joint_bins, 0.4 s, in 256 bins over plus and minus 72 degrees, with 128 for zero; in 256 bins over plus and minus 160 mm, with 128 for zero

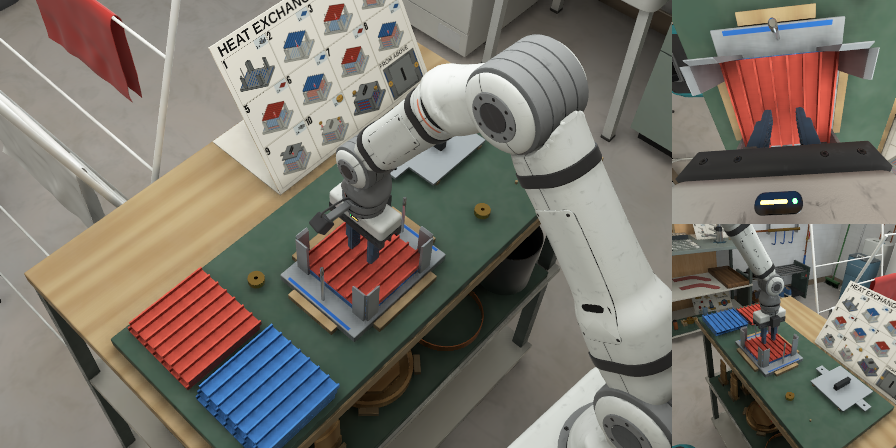R joints 0 36 111 0 32 -94, 560 2 930, 1 0 -100, 100 8 1, 31. Torso joints 576. Base. Camera -12 539 2047, 46 -38 -80, -65 -76 -1

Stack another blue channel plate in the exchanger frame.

115 115 131 128 139 141 72 128 128 128 128
